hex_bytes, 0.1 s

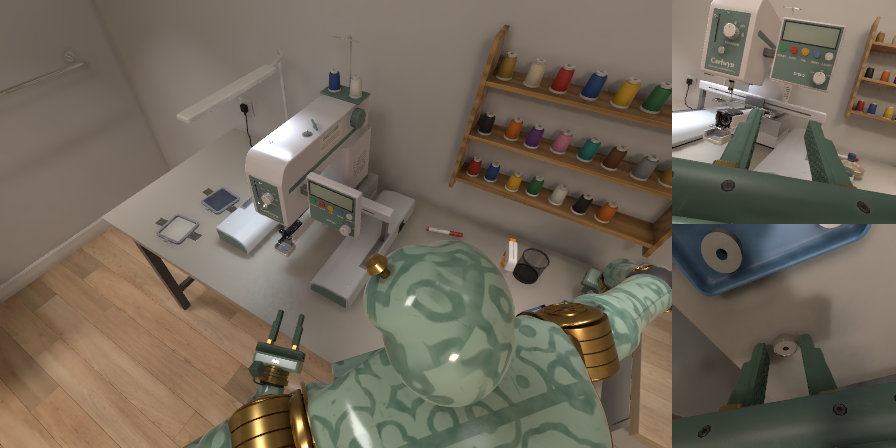R 833 994 591, 22 93 29, -78 -1 63, 31. L -120 781 400, 22 -27 94, 97 -2 -24, 43. Base. Camera 1014, -1 74 67, 100 1 0

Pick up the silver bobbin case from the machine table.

8047FC800800800800B7A8008008008008008009B6800800800
